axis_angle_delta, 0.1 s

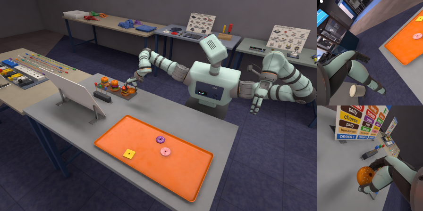R 376 -484 122, 1 0 -100, 20 -98 0, 53, tips 12 7 105, 18 73 105, 3 72 106. L 483 242 331, 0 0 -100, -100 0 0, 81, tips 13 10 103, 18 -89 104, 3 -90 105. Base. Camera 1229 124 782, -72 -33 -61, -45 89 4

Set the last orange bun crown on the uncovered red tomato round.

right position: -3.1 -4.5 0.4; rotation: -0.06 0.03 -1.00 8.0; gripper: 3.8; thumb: 0.0 0.4 0.0; index: 0.0 -0.3 0.0; middle: 0.0 -0.1 0.0
left position: 0.0 0.0 0.0; rotation: 0.97 -0.26 0.05 0.1
base: 0.0 0.0 0.0
